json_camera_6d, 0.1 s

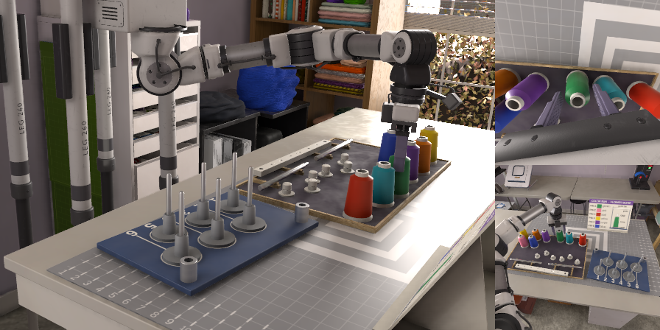R 304 -9 1167, -4 95 31, -27 29 -92, 57. Base. Camera 436, 4 -95 -32
{"arm": {"position": [0.304, -0.009, 1.167], "rotation": [0.961, 0.123, -0.247, -0.273, 0.292, -0.916], "gripper": 0.057}, "base": [0.000, 0.000, 0.000]}

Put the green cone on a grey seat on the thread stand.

{"arm": {"position": [0.304, -0.009, 1.167], "rotation": [0.961, 0.124, -0.247, -0.273, 0.292, -0.916], "gripper": 0.017}, "base": [0.000, 0.000, 0.000]}
